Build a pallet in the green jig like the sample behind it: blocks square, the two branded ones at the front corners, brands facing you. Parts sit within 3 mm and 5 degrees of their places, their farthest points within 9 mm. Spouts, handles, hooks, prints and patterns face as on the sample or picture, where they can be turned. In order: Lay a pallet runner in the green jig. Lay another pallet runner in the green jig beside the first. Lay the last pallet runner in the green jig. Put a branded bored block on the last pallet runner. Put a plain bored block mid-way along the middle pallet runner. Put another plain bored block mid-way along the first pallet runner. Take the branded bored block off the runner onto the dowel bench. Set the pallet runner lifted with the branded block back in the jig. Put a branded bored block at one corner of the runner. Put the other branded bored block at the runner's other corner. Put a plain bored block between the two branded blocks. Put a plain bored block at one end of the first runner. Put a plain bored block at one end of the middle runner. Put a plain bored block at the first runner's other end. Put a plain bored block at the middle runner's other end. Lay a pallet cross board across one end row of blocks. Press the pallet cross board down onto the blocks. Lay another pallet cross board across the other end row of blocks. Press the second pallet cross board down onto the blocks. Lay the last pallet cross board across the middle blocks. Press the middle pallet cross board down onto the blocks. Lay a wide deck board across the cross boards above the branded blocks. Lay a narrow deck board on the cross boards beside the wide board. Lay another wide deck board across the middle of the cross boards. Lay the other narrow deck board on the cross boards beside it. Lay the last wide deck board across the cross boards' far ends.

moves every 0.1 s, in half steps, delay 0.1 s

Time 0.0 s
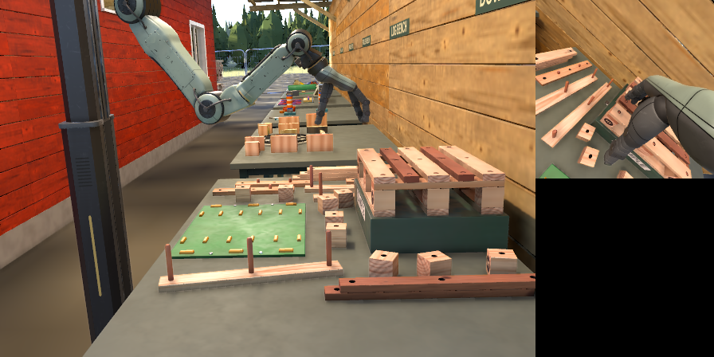C513 R553542630500600500600500510115t519487648i527625649m505626650r484626645e455530646

hold
R493500513500496500500t500503501i500496501m500496500r500496500
R482500531500488500500t500507501i500493501m500493500r500493500
R471500550500480500500t500510501i500491500m500490500r500490500
R462500568500472500500t500511500i500491500m500490500r500490500
R455500580500468500500t500510500i500491500m500489500r500490500
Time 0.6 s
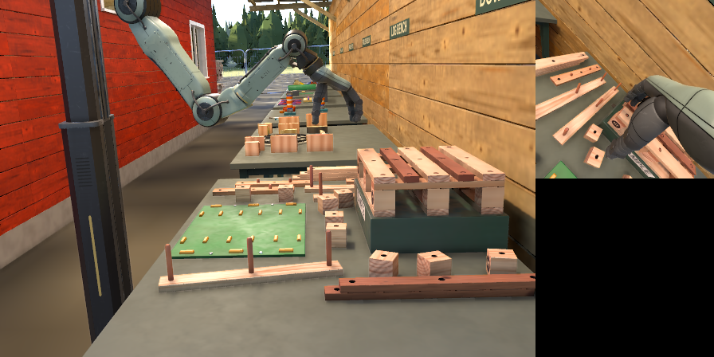C513 R547542641500600500597500524097t520498649i527614650m505615650r484615645e451534649

R451500585501466502500t500510500i500490500m500489500r500490500
R450500588501464502500t500510500i500489500m500489500r500489500
R451500589501464502500t500504500i500499500m500499500r500495500
R449500590501464502500t501515499i500493500m500496499r500495500
R449500590501462502500t500501500i500498500m500497500r500498500
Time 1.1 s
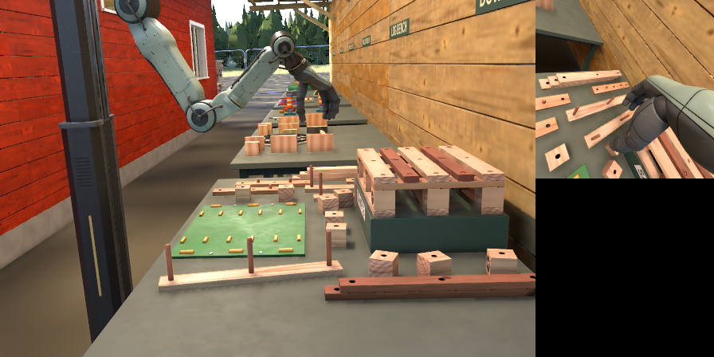C513 R533542665501600499583500555072t520512649i527603650m505604650r484602645e445538657

R449500590503462501500t500501500i500496500m500496500r500497500
R449500590503464501500r500499500
R453500581501468502500m500499500
R461500571501472502500
R470500555501478502500
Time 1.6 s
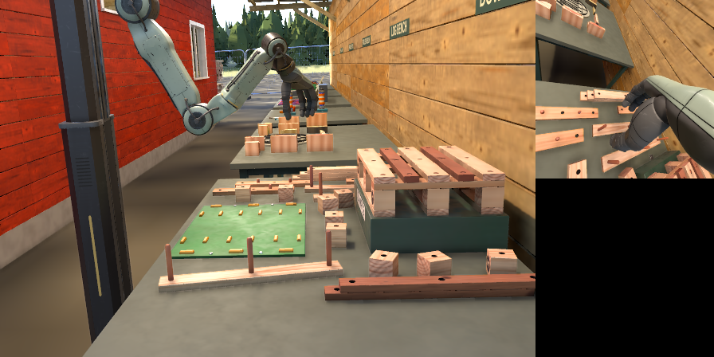C513 R520542688501600499561500579067t520513649i527599650m505600650r484600645e440541664

R480500537501484502500
R489500519
R496500506503498501500
hold
R500500500
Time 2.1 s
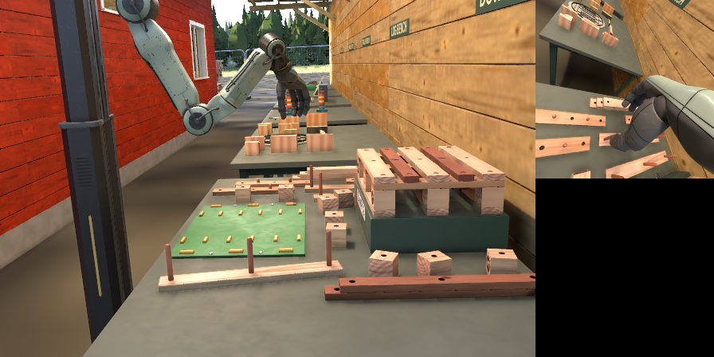C513 R517542693500600500555500583067t520513649i527599650m505600650r484600645e440541665

hold
B500500498
B500500492
B500500485
B500500477
B500500470
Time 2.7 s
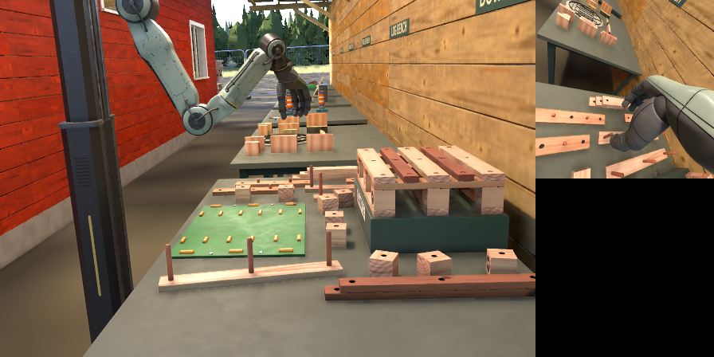C513 R518542689500600500558500581067t520513649i527599650m505600650r484600645e440541663

R501500497 B500500463
B500500457
B500500452
B500500447
B500500443
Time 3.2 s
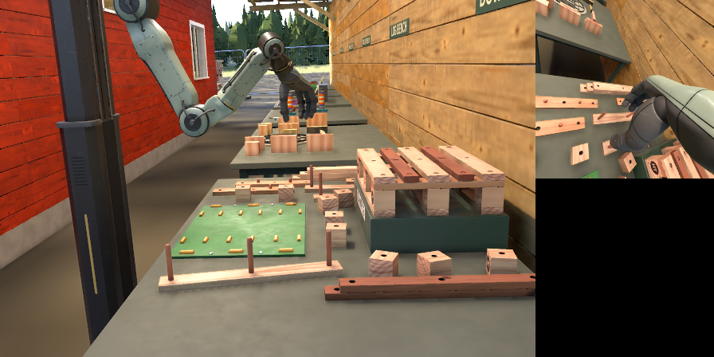C513 R521542666500600500570500571067t520513649i527599650m505600650r484600645e439541652

B500500440
B500500437
B500500435
B500500434
B500500434
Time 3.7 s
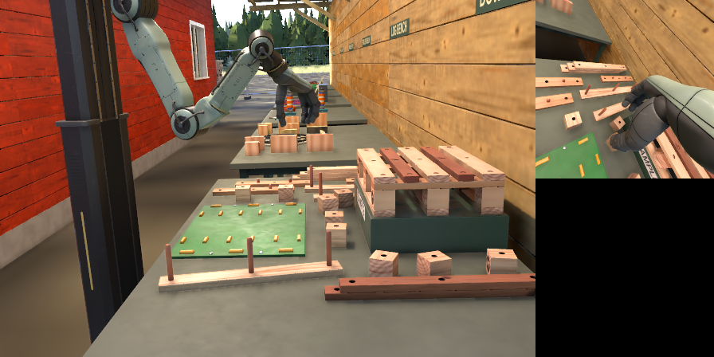C513 R517542631500600500585500552067t520513649i527599650m505600650r484600645e434541637

B500500435
B500500437
B500500440
B500500443
B500500447
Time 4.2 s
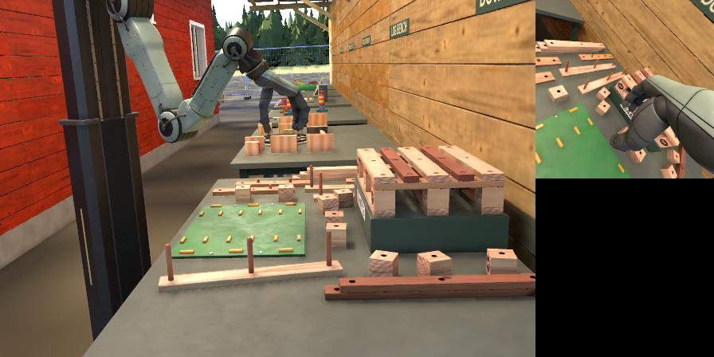C513 R505542598500600500596500529067t520513649i527599650m505600650r484600645e426541625

B500500452
B500500458
B500500464
B500500470
B500500477
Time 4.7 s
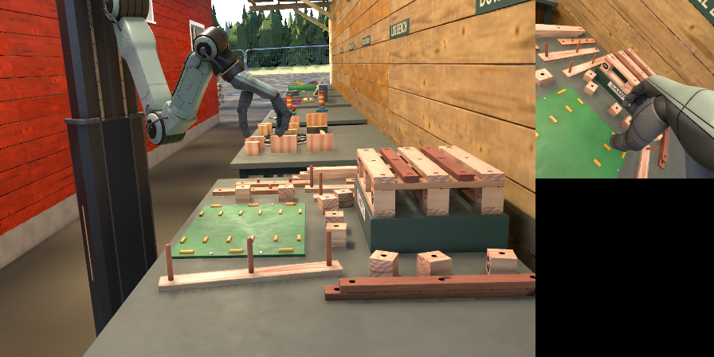C513 R492542578500600500599500513067t520513649i527599650m505600650r484600645e419541618

B500500484
R501500502 B500500492
B501500501
B505500511
B510500522
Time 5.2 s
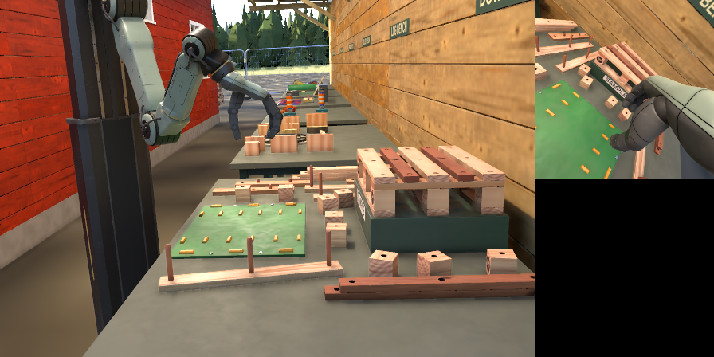C513 R489542574500600500600500509067t520513649i527599650m505600650r484600645e419541616

R504500499 B515500533
B519501542
R504502501499498502500 B523501550
B525501554
B527501558
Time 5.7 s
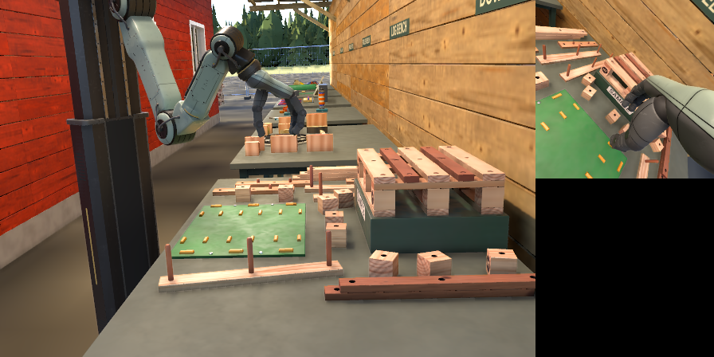C513 R509542585500600500597500525067t520513649i527599650m505600650r484600645e435541617

B528502561
B527502561
R502500501 B526502556
B524501550
B521501544
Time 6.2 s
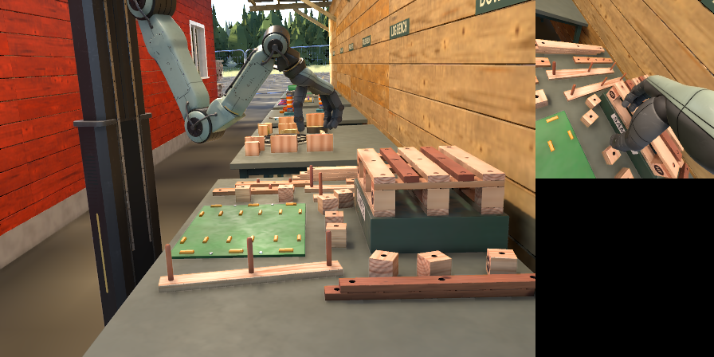C513 R536542608500600500588500547067t520513649i527599650m505600650r484600645e456541621

B518501538
B514501529
R498498499 B508500518
R497498497
hold
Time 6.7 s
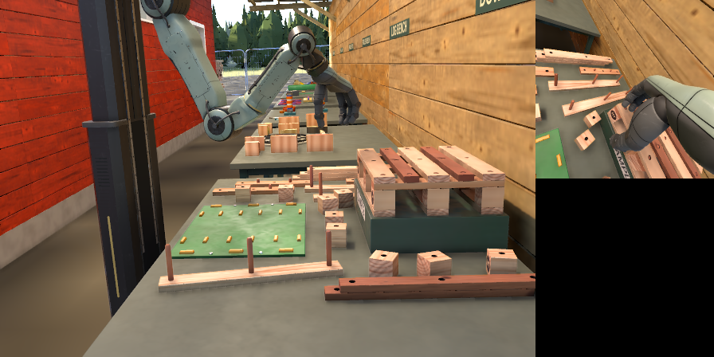C513 R547542621500600500583501556067t520513649i527599650m505600650r484600645e464541624

hold
hold
hold
hold
R500510500e500510500
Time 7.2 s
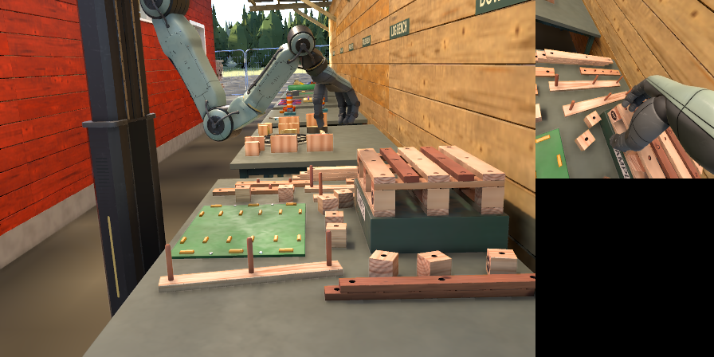C513 R546542620500600500583500556067t520513649i527599650m505600650r484600645e464541624

R497526500e500528500
R497540500e500540500
R501546498e499544502
R503544500e499542502
R500536500e503538500
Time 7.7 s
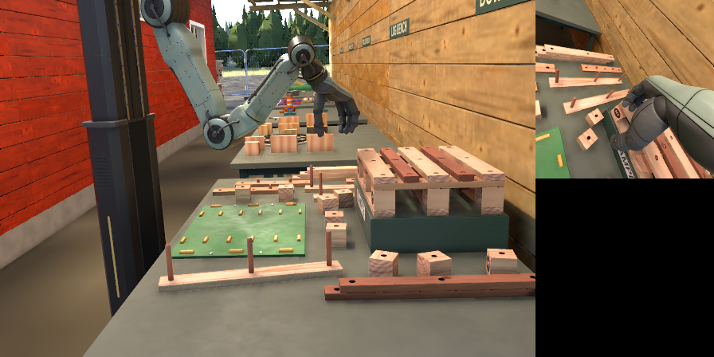C513 R546552620500600500583500556067t520513649i527599650m505600650r484600645e463551624

R499520502e504524498
hold
R500498500
hold
hold
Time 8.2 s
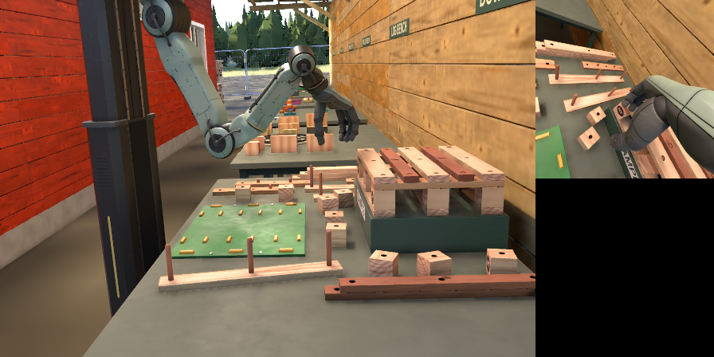C513 R546555620500600500583500556067t520513649i527599650m505600650r484600645e464554624

R504508520500494500500
R506516542500486500500
R509522560500480500500
R511526576500474500500
R516528585500470500500
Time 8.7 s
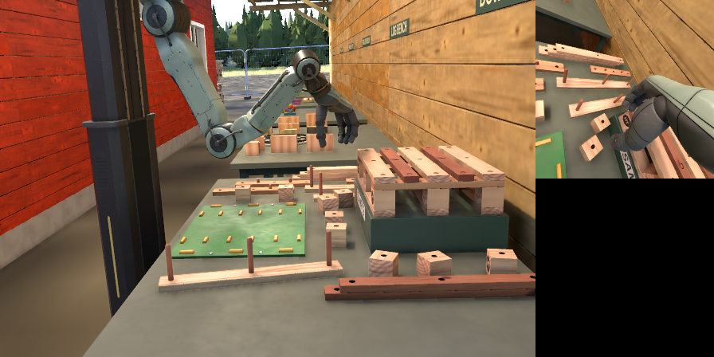C513 R548560633500600499573501568067t520513649i527599650m505600650r484600645e464555629

R521532589500468500500
R527532587501468498500
R533532587501468498500
R541532584503468500500
R550534580503468500500
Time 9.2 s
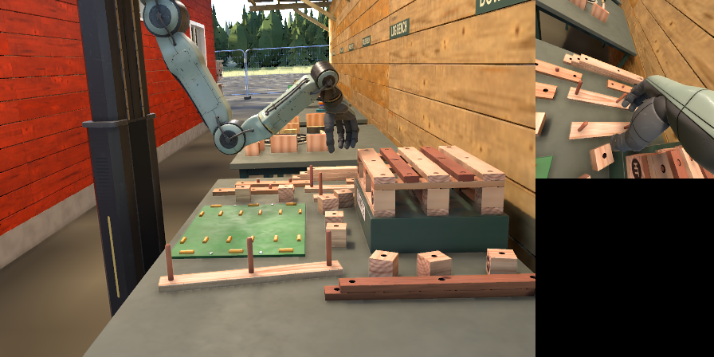C513 R556569658499600499549501587067t520513649i527599650m505600650r484600645e471552636

R556532575501468498500
R558532571501468498500
R556536567501470498500
R553540561501472498500
R543550551501478498500
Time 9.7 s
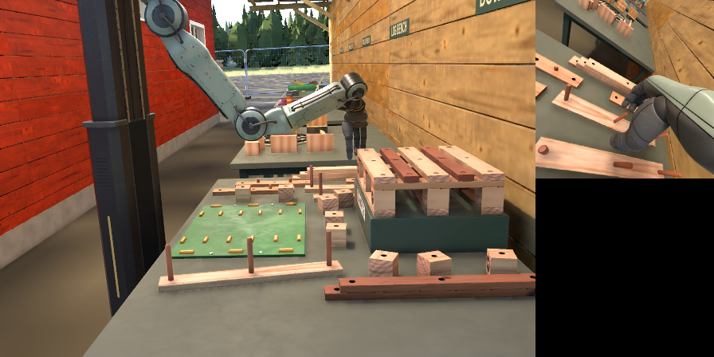C513 R571579677499600499520501598067t520513649i527599650m505600650r484600645e487542643

R536562541503482497500
R528568529503486497500
R517566517500492497500
R508558507
R503544500
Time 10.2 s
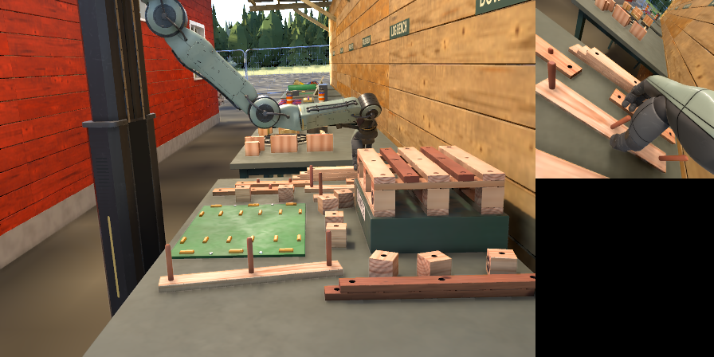C513 R577597685499600499509501600067t520513649i527599650m505600650r484600645e495535647

R500528497
R500516497501500498500
R501508498
hold
R500500500
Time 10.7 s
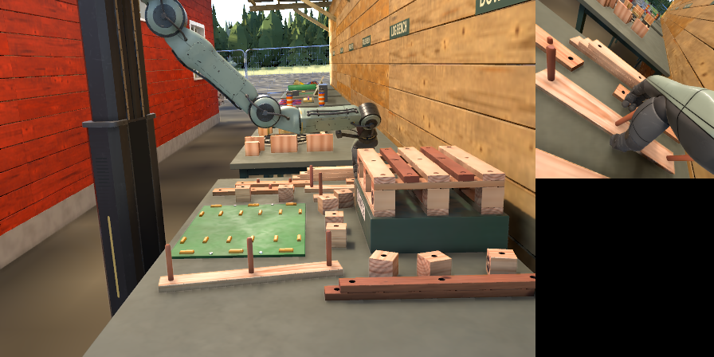C513 R578602685500600500509500600067t520513649i527599650m505600650r484600645e495535647

hold
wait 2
R500510500
R500520500
R498526499
R500528500t500501500i500499500m500498500r500498500
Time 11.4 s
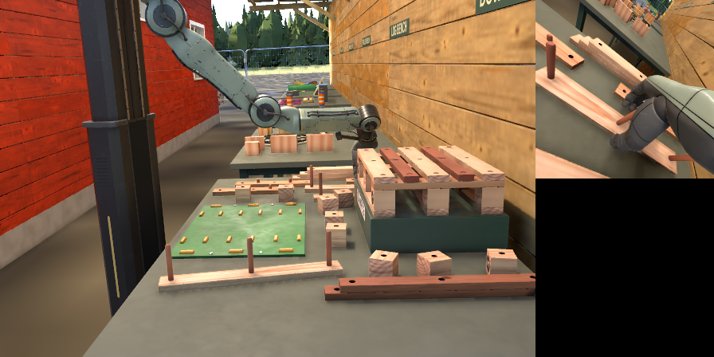C513 R577605685500600500509500600067t520513649i527599650m505600650r484600645e495535647

R500524500t500505500i500495500m500495500r500495500
R500514500t500508500i500492500m500492500r500492500
R500508500t500510500i500490500m500490500r500490500
Rt500511500i500490500m500489500r500489500
Rt500510500i500489500m500489500r500489500
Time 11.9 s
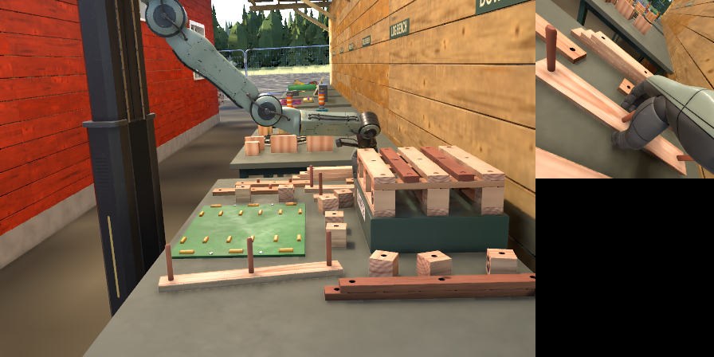C513 R577609685500600500509500600049t520522649i527590650m505590650r484590646e496534647

Rt500504499i500496499m500499499r500495500
Rt501519495i500491497m500498498
Rt502533491i500485496m500495498r500496499
R500496500t502536490i500482496m500492498r500495498
R500478500t502536490i500478495m500489498
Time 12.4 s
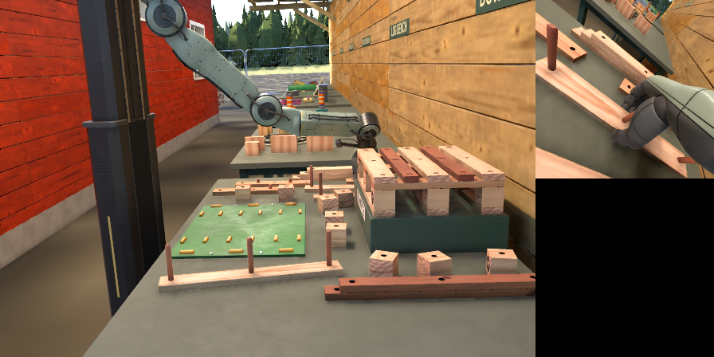C513 R577609685500600500509500600044t521524648i527588650m505587650r484586646e496534647

R500456500m501489497
R498432499
R496416499500502500500r501496499
R486410498500504500500
R476412497502506501500
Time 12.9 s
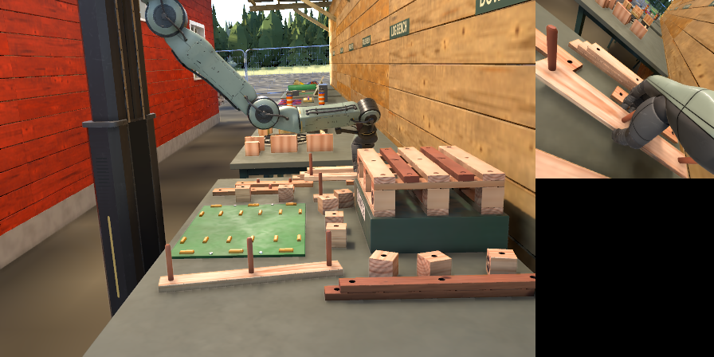C513 R577593685501600500510500599044t521524649i528587650m506586650r484585645e492538646

R464426495500510503500
R454444495499512502500
R456466496500510500500
R466482497502508501500
R481492497500504503500
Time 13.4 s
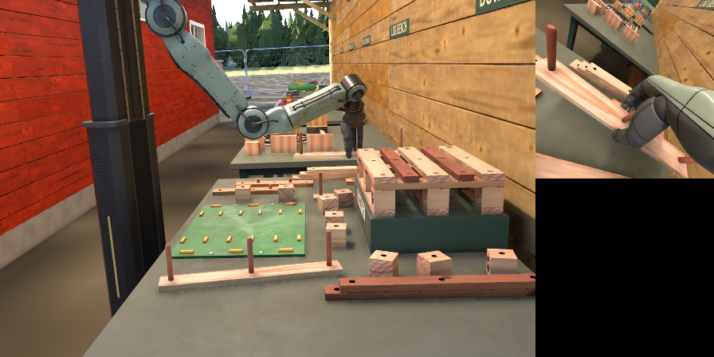C513 R566577683501600500519500598044t521524649i528587650m506586650r484585645e482545645

R496498499
hold
hold
R476496497500506500500
R451494492500512500500
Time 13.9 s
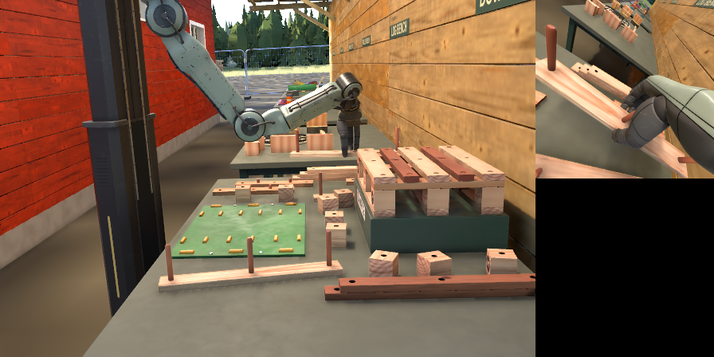C513 R565577683500600500521500598044t521524649i528587650m506586650r484585645e480547645

R430498489500518500500
R415504488500522500500
R403508487500524500500
R398508483499526502500
R401510470500530503500
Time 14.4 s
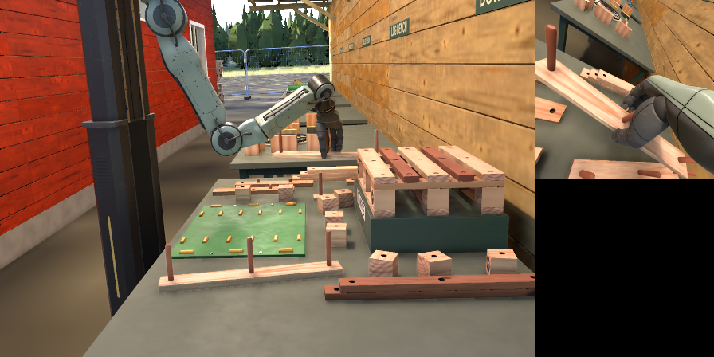C513 R542577680501600500540500591044t521524649i528587650m506586650r484585645e454559643

R410510454502534501500
R426510436499534502500
R443512422499536502500
R462512409500536503500
R477512398499536502500
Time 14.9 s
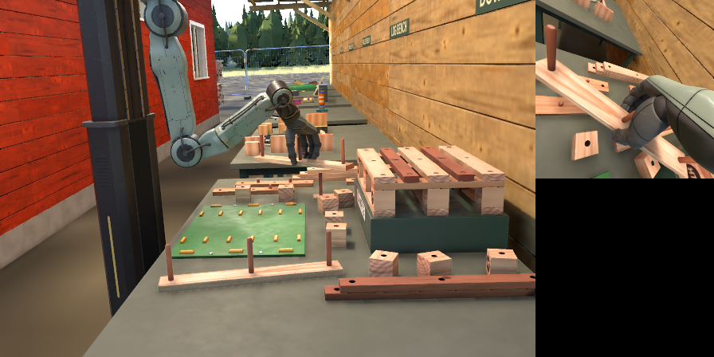C513 R521580663500600501568499573044t521524649i528587650m506586650r484585645e426563641

R485512395499534502500
R487512393499534502500
R487512393497536500500
R487512393496536502500
R485512392496534502500
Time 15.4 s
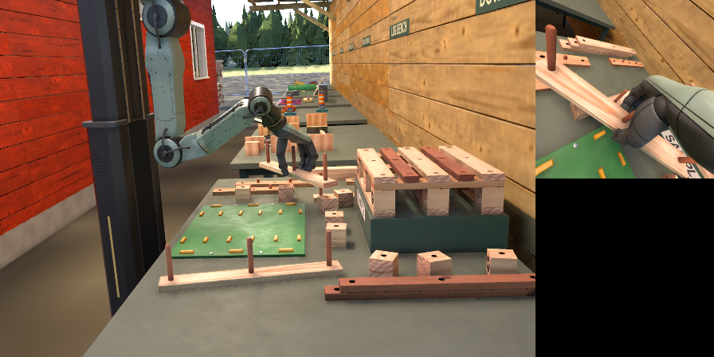C513 R516583634501600501589499546044t521524649i528587650m506586650r484585645e419563643

R485512392497534500500
R487514393499536502500t501536489
R487514393499536502500
R487520393497534500500
R487530402496532502500
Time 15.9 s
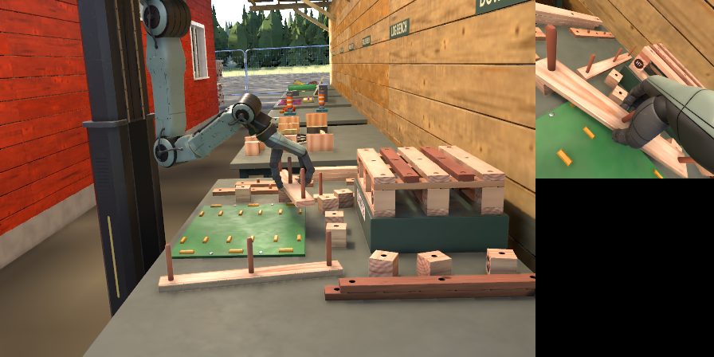C513 R512587605500600501599499514044t521524649i528587650m506586650r484586645e420563644

R490542423496526502500
R495552445497518500500
R498550469497510500500
R499540486
R500526494
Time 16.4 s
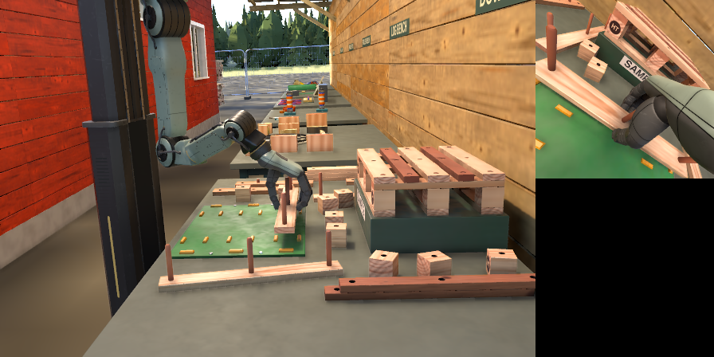C513 R510599590500600500600500495044t521524649i528587650m506586650r484586645e421563645

R501516498500500500500
R500508500
hold
R500500500
hold
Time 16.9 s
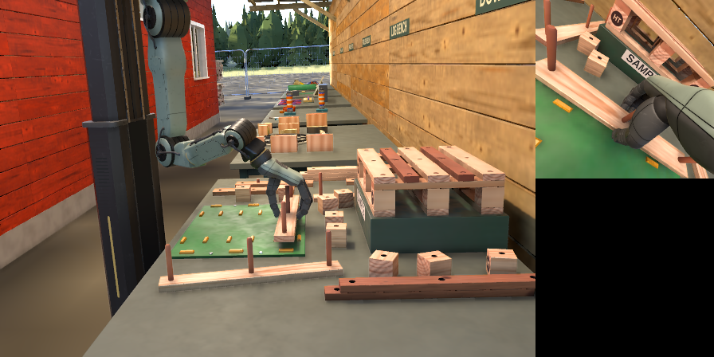C513 R510602589500600500600500495044t521524649i528587650m506586650r484586645e420563645

hold
R501502498
R501504498500498500500
R501504498
R500504497501498498500
R500508500
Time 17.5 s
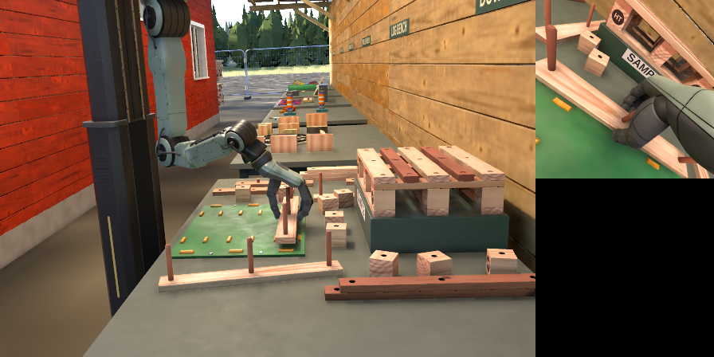C513 R510604589500600501600500497044t521524649i528587650m506586650r484586645e421563645

R500510500
R500512500
R500512500
R500510500
R499508502
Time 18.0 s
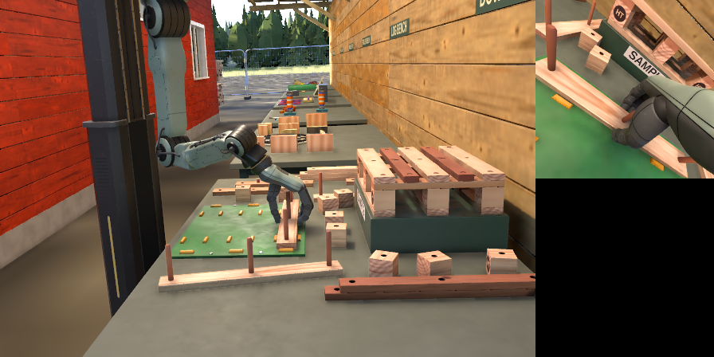C513 R510607589501600501600499497044t521524649i528587650m506586650r484586645e420563645

hold
R500502500
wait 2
Rt500527493i499484496m500492498r500497499
Rt500509498i500494499m500497499r500499500
R500500500t500499500i500501500m500501500r500501500
hold
R500494500i500501500m500501500r500501500
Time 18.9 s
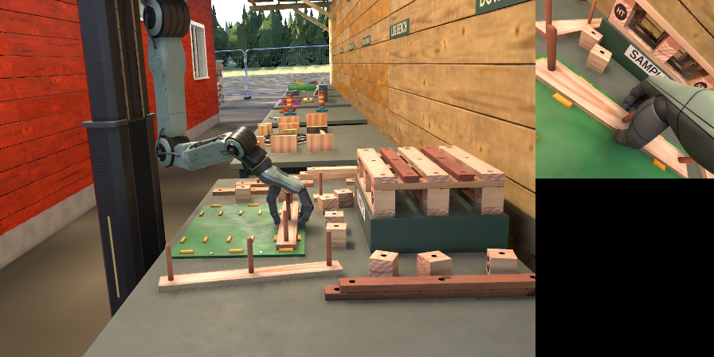C513 R510607589500600501600500497047t521521649i528588650m506587650r484587645e420563645

R502488501t500501500i500501500m500501500r500501500
R505474507500504500500t500498500i500503500m500503500r500503500
R510460516500508500500t500495500i500506500m500506500r500507500
R521456534500518500500t499492500i500508500m500509500r500510500
R532458549500526500500t499500500i500501500m500502500r500502500
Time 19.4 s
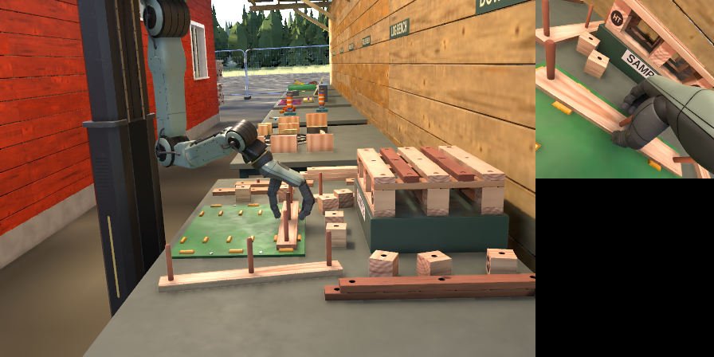C513 R512601591500600501600500492056t520518649i528593650m506593650r484592645e419563646

R538462557500530500500t499500500i499501500m500502500r500502500
R537468558500530500500t500497500i499504500m500504500r500504500
R537472558500530500500t500492500i500508500m500509500r500509500
R538474557501530498500t500490500i500510500m500510500r500510500
R540472558501530498500m500506500
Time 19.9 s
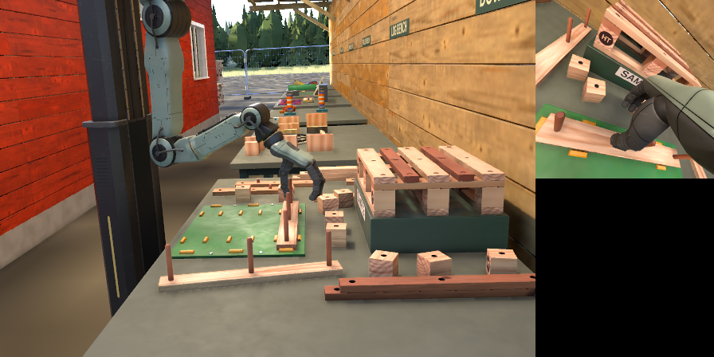C513 R522591607500600500593500464071t520511649i527601650m506602650r484601646e417563643

R538472560500532500500t500497500
R540472561500532500500
R541470562501534498500
R542470565501534498500
R543468566502534501500
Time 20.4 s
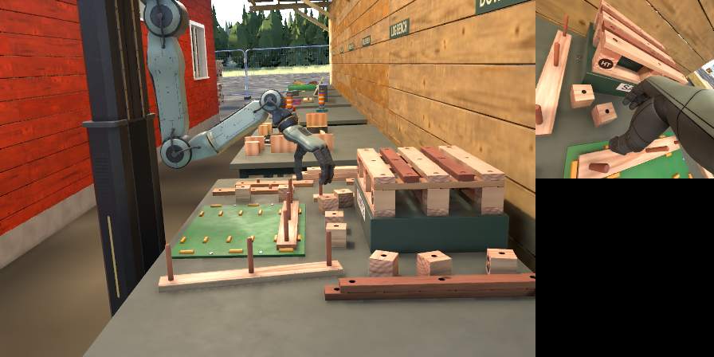C513 R533583624501600500577499436080t519507649i527606650m506606650r484606646e430563641

R545468568502534501500
R545468568501534498500
R547468568500534497500
R553466567501534496500
R560464565502534491500
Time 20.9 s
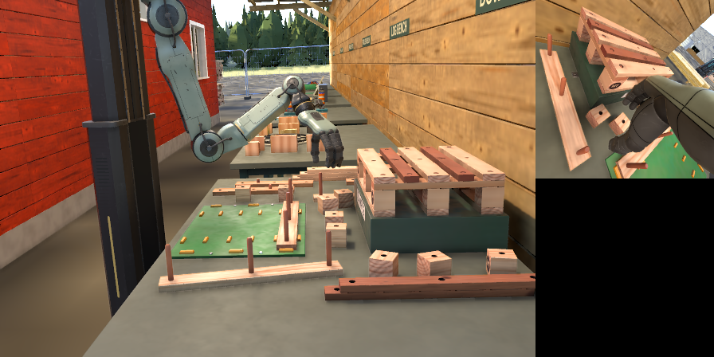C513 R546574643503600499551498414080t519507649i527606650m506606650r484606646e455558649

R568464559502530486500
R576466550503528484500
R582474539506528487500
R580492530507528492500
R562522520504526501500
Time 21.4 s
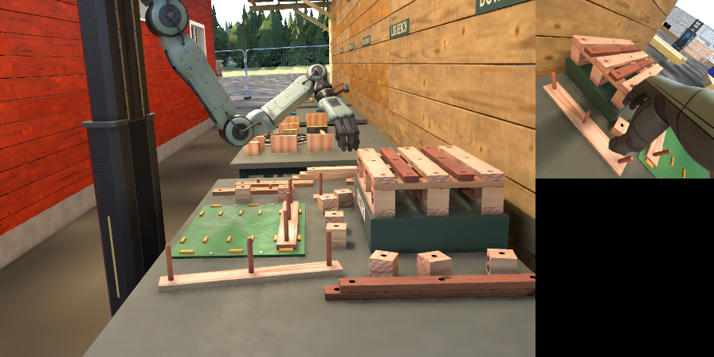C513 R567566657514599499522496403080t520507649i527606650m506606650r484606646e477547660

R545548512503524508500
R530560508504520511500
R516562503504516514500
R504552501502512513500
R501534498499508510500
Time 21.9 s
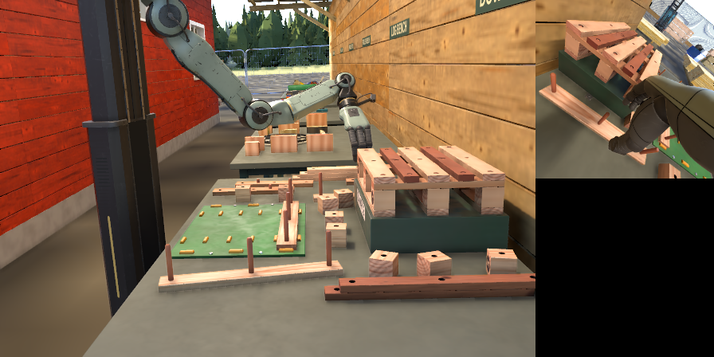C513 R576580660504600500502500400080t520507649i527606650m506606650r484606646e489537663

R501518498500504506500
R500504500
hold
hold
hold
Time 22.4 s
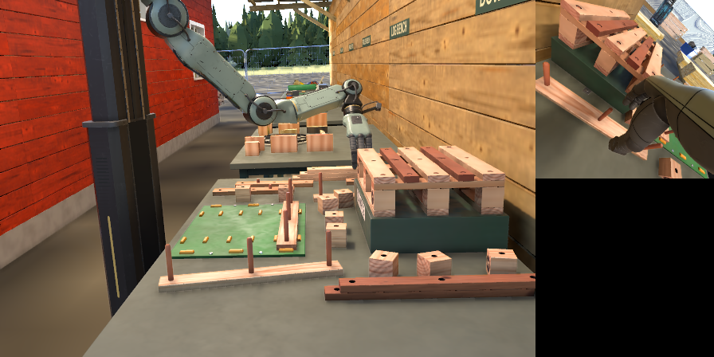C513 R576583660500600500499500400080t520507649i527606650m506606650r484606646e491536663

R500506500e500506500
R500520500e502520501
R500536500e500534500
R500544500e500540500
R500544500e500540500
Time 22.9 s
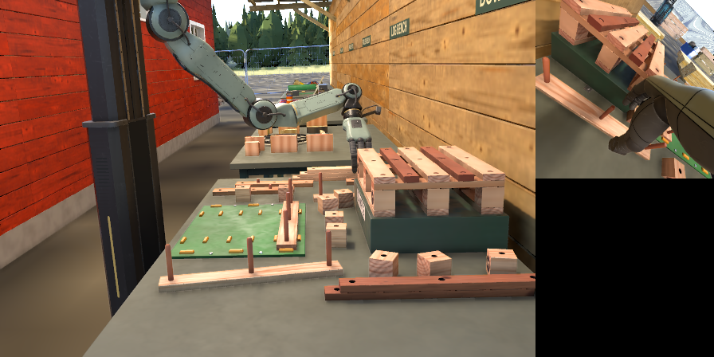C513 R576589660500600500499500400080t520507649i527606650m506606650r484606646e491542663

R500538500e502538501
R500522500e503532500
hold
hold
hold
